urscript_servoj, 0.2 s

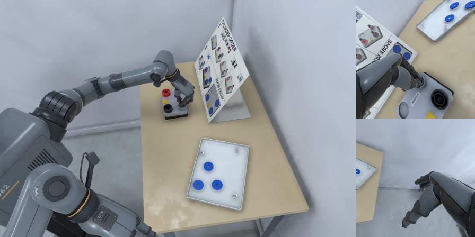R joints 82 44 -46 121 65 -111 82, 506 -3 309, 0 0 -100, 100 0 0, 96, tips 17 -13 122, 29 106 123, 6 107 125, -18 107 121. L joints -29 50 46 118 65 -88 0, 333 588 71, -18 -3 -98, -97 -16 18, 0, tips 17 -38 124, 23 -47 124, 6 -55 126, -13 -41 61. Torso joints 609. Base. Camera 725 -72 915, -34 53 -78, 89 45 -9
servoj([1.4343, 0.7632, -0.7964, 2.1140, 1.1346, -1.9305, 1.4301]) # right
rq_move(0) # right
set_thumb([0.017, -0.013, 0.122]) # right
set_index([0.029, 0.106, 0.123]) # right
set_middle([0.006, 0.107, 0.125]) # right
set_ring([-0.018, 0.107, 0.121]) # right
servoj([-0.5050, 0.8719, 0.7942, 2.0615, 1.1288, -1.5308, -0.0054]) # left
rq_move(255) # left
set_thumb([0.017, -0.038, 0.124]) # left
set_index([0.023, -0.047, 0.124]) # left
set_middle([0.006, -0.055, 0.126]) # left
set_ring([-0.013, -0.041, 0.061]) # left
set_torso([0.609])
set_base([0.000, 0.000, 0.0000])

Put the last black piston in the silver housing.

servoj([-0.5408, 0.7471, 0.8446, 2.1328, 1.1049, -1.4252, -0.0697]) # left
set_thumb([0.018, -0.044, 0.123]) # left
set_index([0.023, -0.045, 0.123]) # left
set_middle([0.006, -0.050, 0.123]) # left
